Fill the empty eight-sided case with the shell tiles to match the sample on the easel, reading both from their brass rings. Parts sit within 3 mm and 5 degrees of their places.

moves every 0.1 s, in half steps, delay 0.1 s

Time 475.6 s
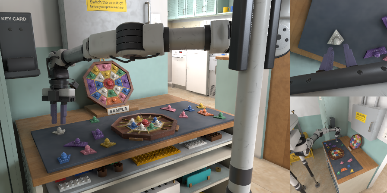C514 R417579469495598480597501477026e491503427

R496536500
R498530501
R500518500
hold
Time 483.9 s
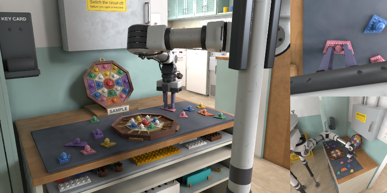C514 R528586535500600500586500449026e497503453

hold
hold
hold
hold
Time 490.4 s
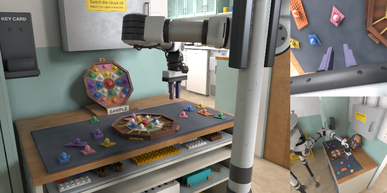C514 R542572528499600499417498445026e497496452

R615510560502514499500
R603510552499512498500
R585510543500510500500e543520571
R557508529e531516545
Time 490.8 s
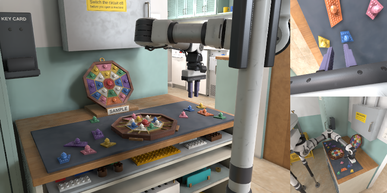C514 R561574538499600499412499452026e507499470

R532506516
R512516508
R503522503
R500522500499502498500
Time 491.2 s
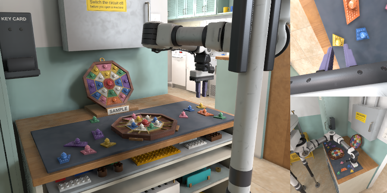C514 R567577541499600500412499453026e510501474

R500508500
hold
hold
R500514500501498502500
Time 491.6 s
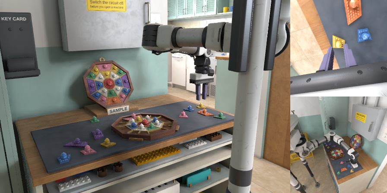C514 R567578541499600499411499454026e509502474

R499530498
R499536498500498500500
R498530501
R500518500
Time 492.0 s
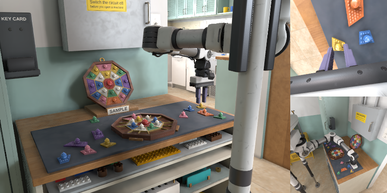C514 R567584541499600500412499453026e510504474

R500508500
hold
R500500500500500500475
hold
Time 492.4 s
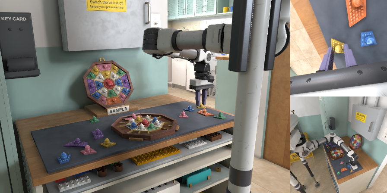C514 R567585541499600500412499453026e510505474

hold
hold
hold
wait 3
R500482500
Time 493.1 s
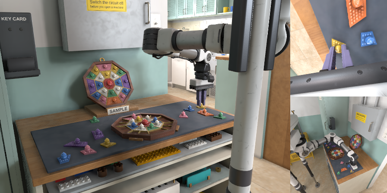C514 R567585541499600500412499453016e510505474

R498464501
R494452496500494500500
R484452490500486500500
R463458477500468500500
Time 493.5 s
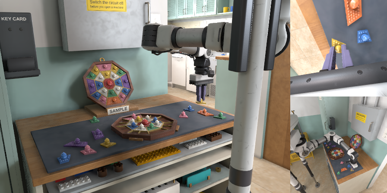C514 R565576539499600500415499447016e508500472

R441464467500450500500
R419474456500432500500
R406484448500420500500
R399492442500416500500
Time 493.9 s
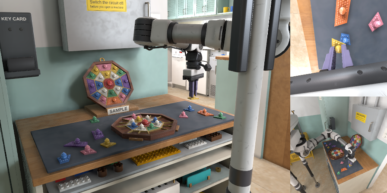C514 R551571532499600500445499417016e500496458

R399494442500414500500e460498402
R399494442500414500500e467498403
R400496444500414500500e474492404
R399500442500414500500
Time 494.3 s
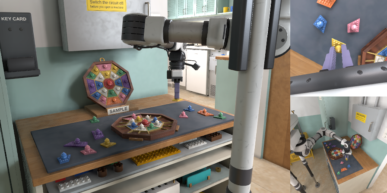C514 R528570518499600500510500400016e493495439

R399500442500414500500
R399500442500414500500
R399502442500414500500
R399506442500414500500
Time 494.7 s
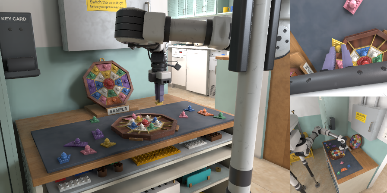C514 R510570508500600500559501420016e491493421

R399508442500414500500
R400508444500414500500
R401508446500416500500
R412508450500426500500
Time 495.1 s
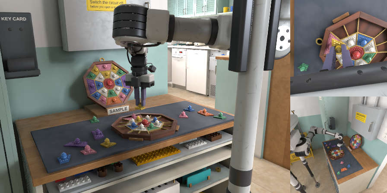C514 R487572495500600500597500475016e492493408

R426508459500438500500e504510465
R450514472500458500500
R473524484500476500500
R489532494499490503500
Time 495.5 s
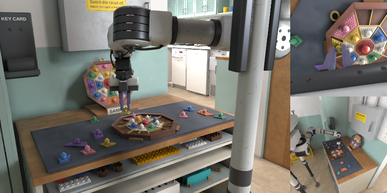C514 R478575490500600500600500501016e492495403

R497530499
R501520502
R500508500
hold
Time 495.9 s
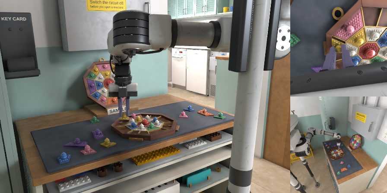C514 R478579490499600500600501502016e492497403

hold
R500502500499500498500
R498506501
R499510503499500498500
R500512500
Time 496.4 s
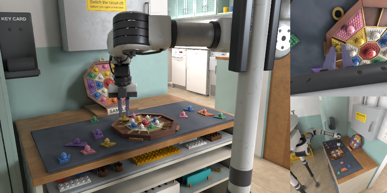C514 R477581490500600499600500502016e492498404

R500514500
R500514500
hold
hold
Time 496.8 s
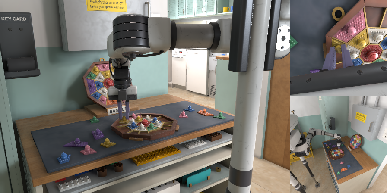C514 R477583490500600499600500502016e492499404

hold
R500502500
R500504500500500500510
hold
hold
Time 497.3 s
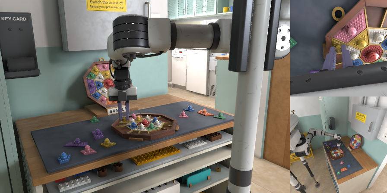C514 R477583490500600499600500502016e492499405

hold
hold
hold
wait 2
R500482500
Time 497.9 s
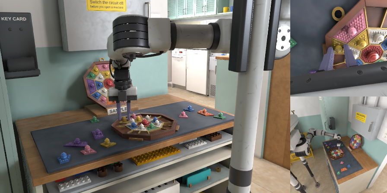C514 R477583490500600499600500502026e492499405

R502464499
R509454500500504500500
R521456502500508500500
R546470505500518500500
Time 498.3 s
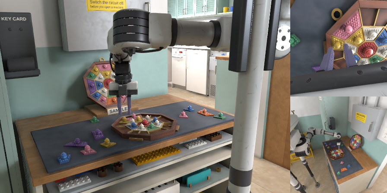C514 R480574490500600500600500498026e492495403

R574484508500528500500
R604492512500540500500
R620492514499546498500
R629492514499548498500
